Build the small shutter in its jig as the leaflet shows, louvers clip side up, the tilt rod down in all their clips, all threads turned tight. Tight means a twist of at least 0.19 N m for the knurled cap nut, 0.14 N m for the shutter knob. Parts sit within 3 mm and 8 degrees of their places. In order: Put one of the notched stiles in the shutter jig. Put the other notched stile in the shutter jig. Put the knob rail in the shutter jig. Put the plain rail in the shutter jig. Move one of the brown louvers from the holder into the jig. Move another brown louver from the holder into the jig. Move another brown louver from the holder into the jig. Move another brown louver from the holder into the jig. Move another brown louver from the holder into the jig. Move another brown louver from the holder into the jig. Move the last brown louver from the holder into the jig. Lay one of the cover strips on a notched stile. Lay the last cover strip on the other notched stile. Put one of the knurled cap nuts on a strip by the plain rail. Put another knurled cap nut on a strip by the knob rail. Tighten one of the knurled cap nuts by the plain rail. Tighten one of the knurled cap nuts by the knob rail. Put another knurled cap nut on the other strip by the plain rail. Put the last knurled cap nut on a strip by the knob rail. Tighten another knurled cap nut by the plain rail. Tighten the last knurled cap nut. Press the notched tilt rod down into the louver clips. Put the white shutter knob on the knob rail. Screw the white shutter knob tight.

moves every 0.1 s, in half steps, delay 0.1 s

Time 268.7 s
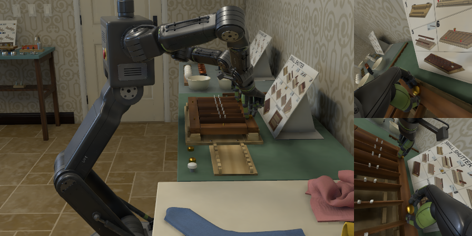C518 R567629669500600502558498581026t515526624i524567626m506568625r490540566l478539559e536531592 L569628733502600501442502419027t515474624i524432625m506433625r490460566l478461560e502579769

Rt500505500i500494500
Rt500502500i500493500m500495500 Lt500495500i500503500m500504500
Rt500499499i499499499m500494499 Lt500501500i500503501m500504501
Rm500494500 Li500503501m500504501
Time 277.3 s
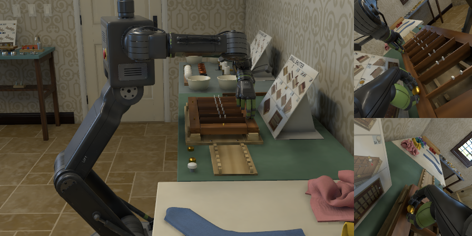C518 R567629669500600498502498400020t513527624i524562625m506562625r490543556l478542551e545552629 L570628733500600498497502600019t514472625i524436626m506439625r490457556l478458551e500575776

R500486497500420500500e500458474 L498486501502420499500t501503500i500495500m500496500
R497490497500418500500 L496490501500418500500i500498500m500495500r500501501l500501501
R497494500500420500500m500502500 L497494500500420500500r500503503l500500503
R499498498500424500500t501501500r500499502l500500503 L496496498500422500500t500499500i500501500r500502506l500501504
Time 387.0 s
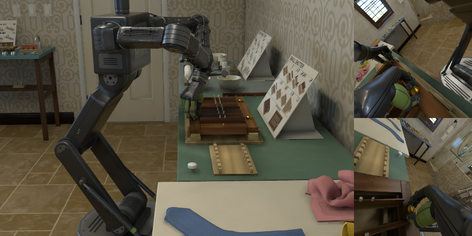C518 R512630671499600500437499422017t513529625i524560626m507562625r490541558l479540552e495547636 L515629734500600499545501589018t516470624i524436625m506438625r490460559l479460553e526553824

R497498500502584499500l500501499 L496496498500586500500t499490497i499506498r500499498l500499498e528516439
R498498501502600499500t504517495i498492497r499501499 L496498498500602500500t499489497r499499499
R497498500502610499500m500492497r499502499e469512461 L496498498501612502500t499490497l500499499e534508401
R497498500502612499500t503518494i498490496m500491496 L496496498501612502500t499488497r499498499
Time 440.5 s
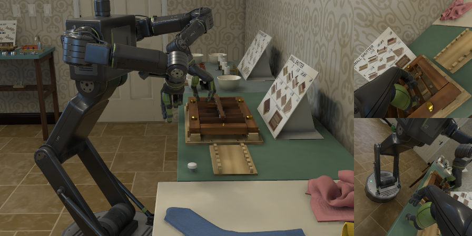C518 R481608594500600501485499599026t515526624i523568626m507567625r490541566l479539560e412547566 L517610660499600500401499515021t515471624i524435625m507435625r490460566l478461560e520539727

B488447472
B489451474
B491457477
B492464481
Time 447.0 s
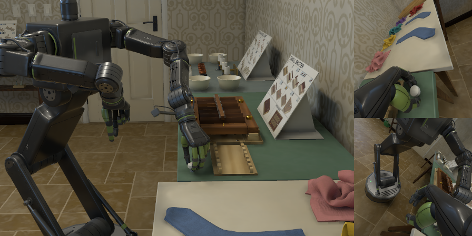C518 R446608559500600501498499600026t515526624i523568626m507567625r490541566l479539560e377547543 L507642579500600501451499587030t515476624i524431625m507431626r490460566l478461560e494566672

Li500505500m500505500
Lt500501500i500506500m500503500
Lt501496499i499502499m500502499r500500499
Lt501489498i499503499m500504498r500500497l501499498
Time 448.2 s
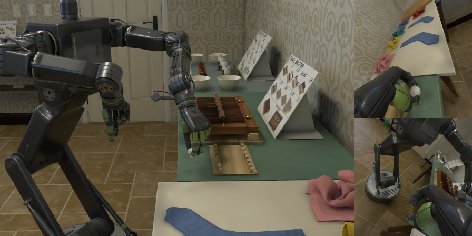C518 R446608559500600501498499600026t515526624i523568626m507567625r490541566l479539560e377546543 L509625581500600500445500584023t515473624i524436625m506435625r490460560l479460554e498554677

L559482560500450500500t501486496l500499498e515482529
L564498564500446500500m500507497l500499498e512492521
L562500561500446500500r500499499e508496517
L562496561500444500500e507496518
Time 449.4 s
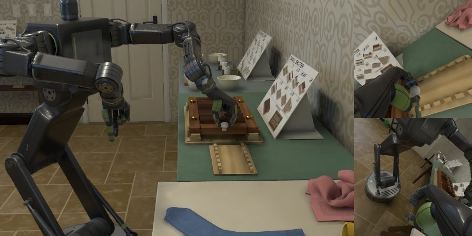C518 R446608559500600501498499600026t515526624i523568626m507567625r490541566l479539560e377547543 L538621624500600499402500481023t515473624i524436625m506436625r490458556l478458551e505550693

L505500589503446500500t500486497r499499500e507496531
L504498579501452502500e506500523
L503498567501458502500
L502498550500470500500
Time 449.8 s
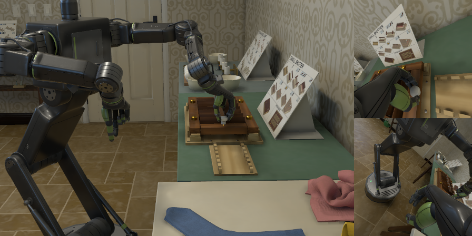C518 R446609559500600501498499600026t515526624i523568626m507567625r490541566l479539560e377547543 L540621644500600499419499441023t514473624i524436625m506435625r490457556l478458551e507550702

L501498530500482500500
L500500516
hold
hold
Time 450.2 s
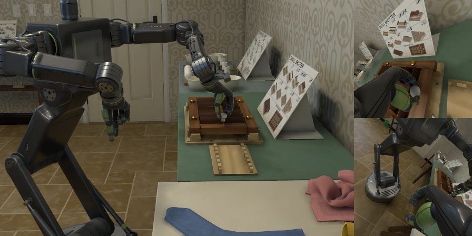C518 R446608559500600501498499600026t515526624i523568626m507567625r490541566l479539560e377547543 L540621649500600499427499432023t514473624i524436625m506435625r489457556l478458551e507550704

hold
hold
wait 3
L503502503500498500500
L503504503
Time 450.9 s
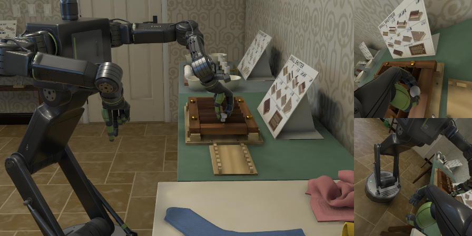C518 R446608559500600501498499600026t515526624i523568626m507567625r490541566l479539560e377547543 L540621649500600499427499432023t514473624i524436625m506435625r489457556l478458551e507550704

L503504503
L500502503
L498504504
L498506504
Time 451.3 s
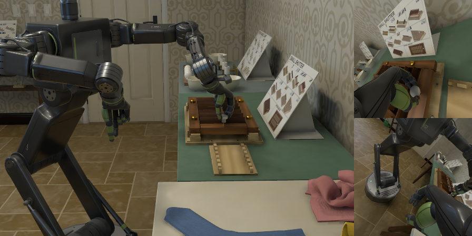C518 R446608559500600501498499600026t515526624i523568626m507567625r490541566l479539560e377547543 L540623649500600499427499431023t514473624i524436625m506435625r489457556l478458551e507551704

L500504503
L498502501
L498502501
L500502503
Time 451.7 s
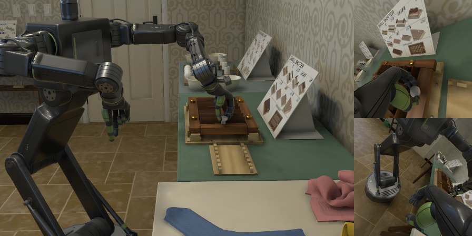C518 R446608559500600501498499600026t515526624i523568626m507567625r490541566l479539560e377547543 L540624649500600499427499431023t514473624i524436625m506435625r489457556l478458551e507552704

L500502503
L500502503
hold
hold
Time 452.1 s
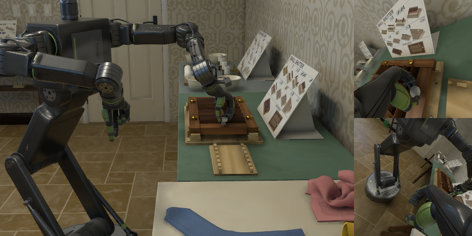C518 R446608559500600501498499600026t515526624i523568626m507567625r490541566l479539560e377547543 L540625649500600499427499431023t514473624i524436625m506435625r489457556l478458551e507552703

L500498503500540500500
L500500503500580500500e506480562
L498498504500592500500
L498498504500594500500
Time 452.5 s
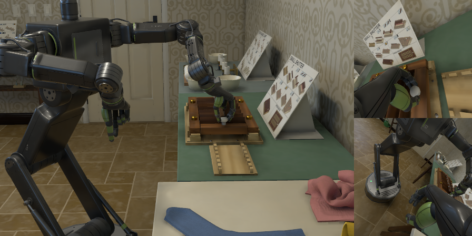C518 R446608559500600501498499600026t515526624i523568626m507567625r490541566l479539560e377547543 L540625649500600500407499464023t514473624i524436625m506435625r489457556l478458551e508550710

L498500501498594501500e496486575
L498500501498594501500t501485496m500506498
L497498503499594498500
L497498503499592498500e490488554
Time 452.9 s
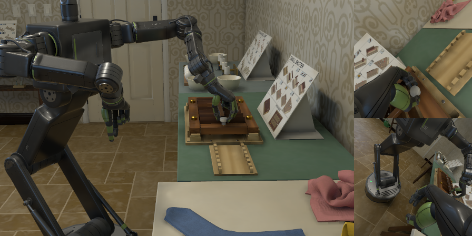C518 R446608560500600501498499600026t515526624i523568626m507567625r490541566l479539560e377547543 L540625649500600501409499541023t515473624i524436625m506435625r489457556l478458551e506547730

L498500501498580501500e492478532
L500500503498564501500
L500500503498556501500e498484501
L500498503499540498500
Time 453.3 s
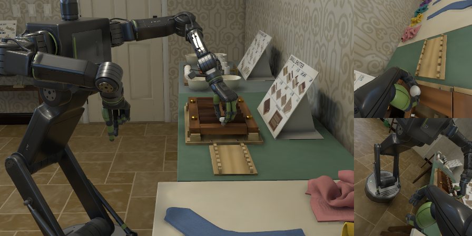C518 R446608560500600500498500600026t515526624i523568626m507567625r490541566l479539560e377547543 L540625649500600501438499578022t515472624i524435625m506435625r489457556l478458551e505544734

L498498501499516498500
hold
hold
hold
hold
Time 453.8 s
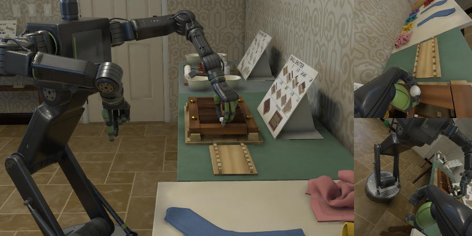C518 R446608560500600501498499600026t515526624i523568626m507567625r490541566l479539560e377547543 L540625649500600500448500585022t515472624i524435625m506435625r489457556l478458551e505543734

hold
L498500501
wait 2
L497500500500496500500t500490498i499506499m500505499
L497498500500486500500t500497500i500502500m500501500e502510499
L497494500501464502500t500501500i500499500m500499500e501526507
L498492501501444502500t501503500i500496500m500497500
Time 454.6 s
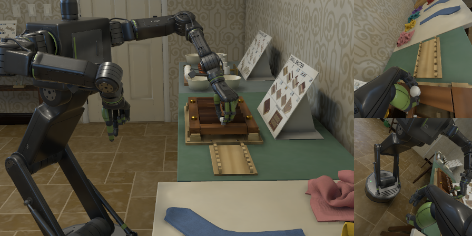C518 R446608560500600501498499600026t515526624i523568626m507567625r490541566l479539560e378546543 L540625649499600501437499578025t514474625i524435626m506434626r489457556l478458551e505545735

L500488503499430498500t501503500i500496500m500496500
L500488500499418498500
L499492498500410500500i500498500r500501502l500501501
L499496498500408500500r500500504l501502505
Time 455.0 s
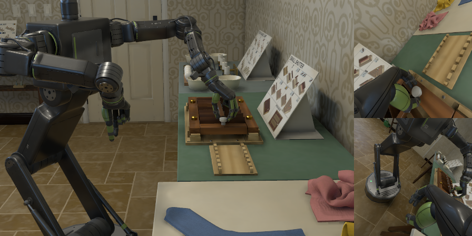C518 R446608560500600500498500600026t515526624i523568626m507567625r490541566l479539560e377546543 L540623649499600499404499529031t514477625i524431626m506430626r490457557l478458551e507548729

L500498500502408499500r500501504l501501503e509512421
L498502501503408500500m500500499r501503504l501502504
L497504503501408502500r501502504l501502503e501514415
L497510503500410500500r500501505e497510413
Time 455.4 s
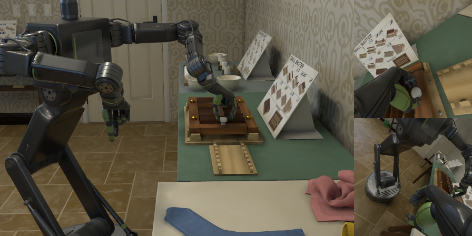C518 R446608559500600501498499600026t515526624i523568626m507567625r490541566l479539560e377546543 L540624649499600499408499460032t514477625i524430626m506430625r490460562l479461557e508551712

L497510503502426499500l500500502e494510428
L497504503501462502500
hold
L500498503l500499501
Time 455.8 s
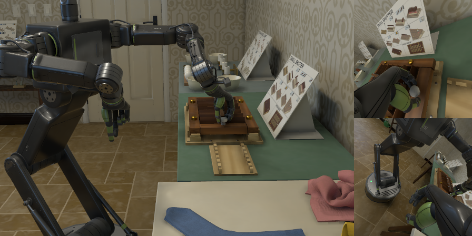C518 R446608559500600501498499600026t515526624i523568626m507567625r490541566l479539560e377547543 L540625649500600499427499431032t514477625i524430626m506430625r490460566l478462559e507553704

hold
Lt501494500i500506500m500504500
hold
Lt500494500i500506500m500505500
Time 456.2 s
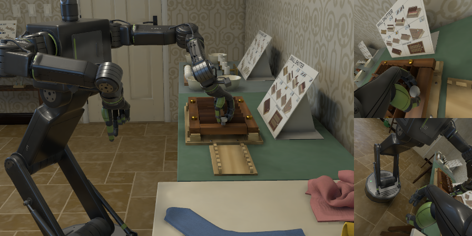C518 R446608559500600501498499600026t515526624i523568626m507567625r490541566l479539560e377547543 L540625649499600499427499432026t515474625i524434626m506433625r490460566l478461559e507553703

Lt500499499i500502499m501500500
Lt501493498i499504499m500502499
Lt501488497i499506498m500505498r500500497l501500497
Lt501484496i499508498m499507498
Lr500500497
L500498503500518500500r500500497l501499498
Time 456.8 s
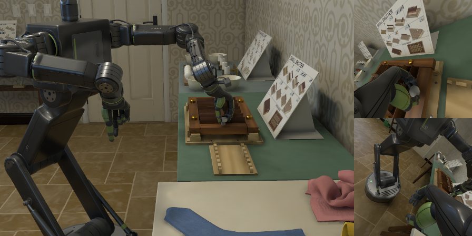C518 R446608559500600501498499600026t515526624i523568626m507567625r490541566l479539560e377547543 L540625649499600499427499432023t515472624i524436625m506434625r490460563l479461557e507553703

L501498504500554500500l501499498
L501498504499582498500r500500497l500500498
L500498503499592498500r500500497l500500498e502478573
L498498504500594500500
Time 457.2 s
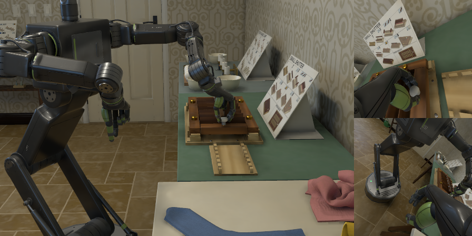C518 R446608559500600501498499600026t515526624i523568626m507567625r490541566l479539560e377548543 L540625649500600499405500470022t515472624i524436625m506434625r490460560l479460554e508550716

L498498504500594500500r500499498l500499498
L498498501498594501500e492492573
L498498501498594501500
L500498503497586500500i498508498r500499498l500499499e491490546
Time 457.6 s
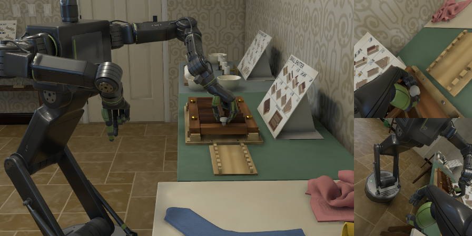C518 R446608560500600501498499600026t515526624i523568626m507567625r490541566l479539560e377547543 L540625649499600501408499540022t515472624i524436626m506434625r490459558l478459552e506548731

L498498504497572500500e493480523
L498498504500560500500
L500498503500552500500r499498499
L501498502498532501500
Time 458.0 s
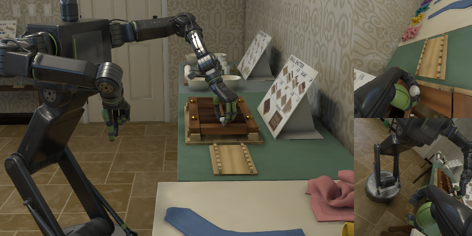C518 R446608560500600501498499600026t515526624i523568626m507567625r490541566l479539560e377547543 L540625649500600501437499577022t516472624i524435626m506434625r490458556l478458551e505544734

hold
hold
hold
hold
L498498501500494500500t499489497i499506498m500505498
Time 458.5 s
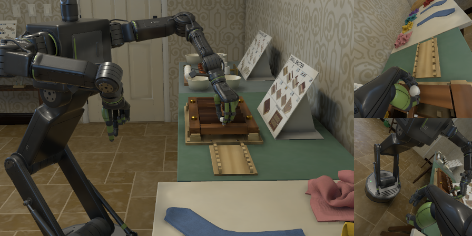C518 R446608560500600501498499600026t515526624i523568626m507567625r490541566l479539560e377547543 L540625649499600500448500586022t516472624i524435626m506434625r489457556l478458551e505544735

L498496501500484500500t500496499i500502499m500502499e500506503
L497492503500464500500t500501500i500499500m500499500e501522504
L498488501500442500500t501503500i500496500m500497500e503528497
L500486500500426497500t501504500i500496500m500496500
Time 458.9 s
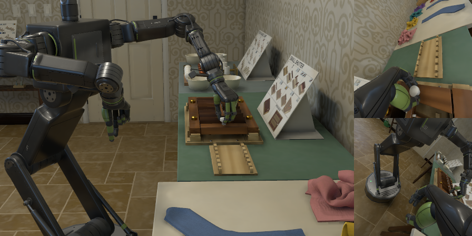C518 R446608559500600501498499600026t515526624i523568626m507567625r490541566l479539560e377547543 L540625650499600500432499573025t515473624i524434626m506432625r489457556l478458551e505548736

L498490501500416500500
L497494500500410500500i500497500m500499500r500501502l500501501
L499498498502408499500i500499500r500502506l501502505e511506424
L499500498500410500500r500501504l500501503
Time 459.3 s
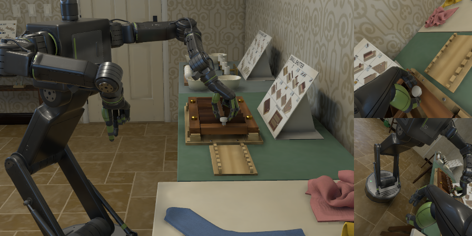C518 R446608560500600500498500600026t515526624i523568626m507567625r490541566l479539560e377547543 L540623649500600499402500518032t516477624i524430626m506429625r490458557l478459552e507550725

L497502503501408502500t499500500m501500500r501503504l501501505
L497506503501408502500r501502504l501501504e501514415
L497512503501408502500e497508410
L497510503503428500500r500500502l500500502
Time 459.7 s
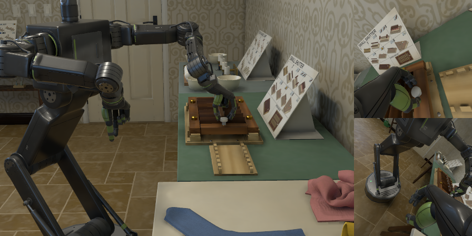C518 R446608559500600501498499600026t515526624i523568626m507567625r490541566l479539560e377547543 L541624649500600498409499458032t515477624i524430626m506430625r490461562l479461557e508552712

L497504503503466500500r500500502l500500501
L497500503r499499501
Lr499499501
hold
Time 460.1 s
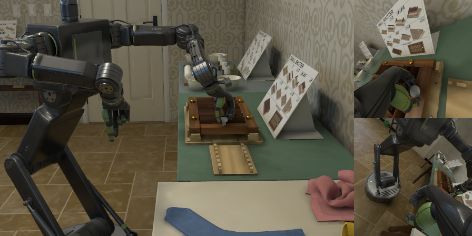C518 R446609559500600501498499600026t515526624i523568626m507567625r490541566l479539560e377547543 L540625649500600499427500431032t515477624i524430626m507430625r490461565l479461559e507554704

Lr500500501
hold
L501498502
hold
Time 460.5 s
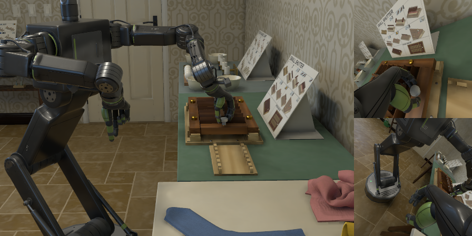C518 R446608559500600501498499600026t515526624i523568626m507567625r490541566l479539560e377547543 L540625649500600500427500432032t515477624i524430626m507430625r490460566l479461559e507554704

hold
L500498503
hold
Lt500495500i500506500m500505500
hold
Lt500495500i500506500m500505500
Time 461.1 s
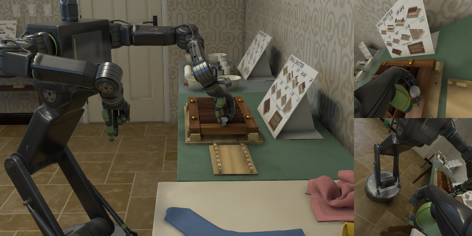C518 R446608559500600501498499600026t515526624i523568626m507567625r490541566l479539560e377547543 L541625649500600499427499432027t515474624i524433626m507432625r490460566l479461559e507554704

Lt500499500i499502500m500501500
Lt501494499i499504499m500503499r500500499l500500499
Lt501488497i499506498m499505498r500500497l500500497
L498498501500506500500t501484495i499507497m499507497l501500497
L498498501500538500500t501485496i499507498r500500497
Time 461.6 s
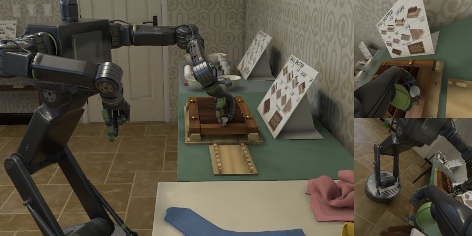C518 R446608559500600501498499600026t515526624i523568626m507567625r490541566l479539560e377547543 L541625649500600500426500433023t515472624i524435625m506434625r490460564l479461557e507554704

L500496503497574500500t501485496i499509498m500508497r500500497l501499498e506484559
L498496504497590500500l501499498
L498496504500594500500r500500497l500500498e500484577
L500498503500594500500m500507498l500500498
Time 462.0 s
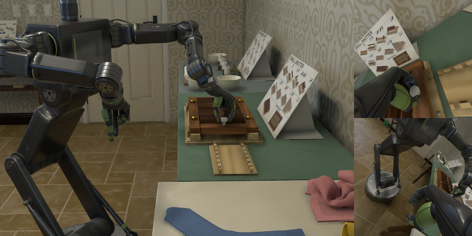C518 R446608560500600501498499600026t515526624i523568626m507567625r490541566l479539560e377547543 L540625649499600500401499490022t515472624i524436626m506435625r490460561l479460555e508550719

L498496501500592500500r500499497l500500498e492488573
L497496503500594500500
L497498503498592501500r500499498l500499498e490490552
L500498503497580500500e492480532
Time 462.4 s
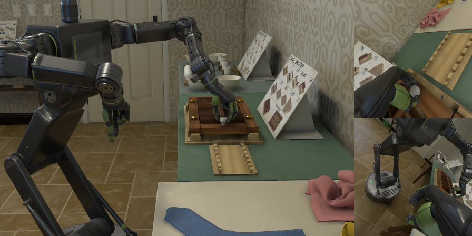C518 R446608560500600501498499600026t515526624i523568626m507567625r490541566l479539560e377547543 L540625649499600501418499557022t515473624i524436626m506435625r490459558l479460552e506548733

L500498503497564500500
L500496503498556501500t500485496r500499499l500499499
L501496502498538501500
hold
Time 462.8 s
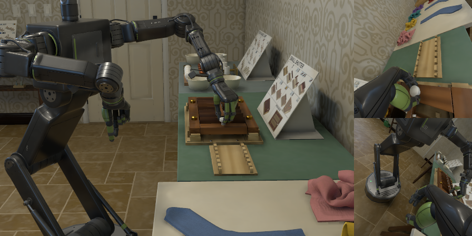C518 R446608559500600501498499600026t515526624i523568626m507567625r490541566l479539560e377547543 L540625649500600500445499584022t516473624i524436626m506435625r490459557l478459551e505545735

L500496503500502500500t499485496r499498499
L498496501
hold
hold
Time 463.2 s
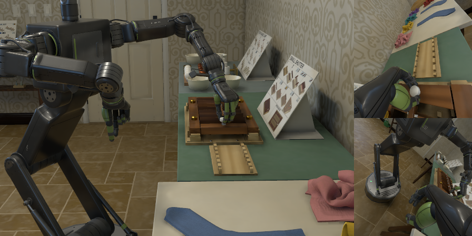C518 R446608560500600501498499600026t515526624i523568626m507567625r490541566l479539560e377547543 L540625649500600500448500585022t515473624i524436626m506435625r490457556l478458551e505545736

hold
hold
L497494503
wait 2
L497494503500496500500t500490497i499505498m500505498
L497494503500486500500t500498500i500501500m500501500
L496490501500464500500t500502500i500499500m500499500e501520502
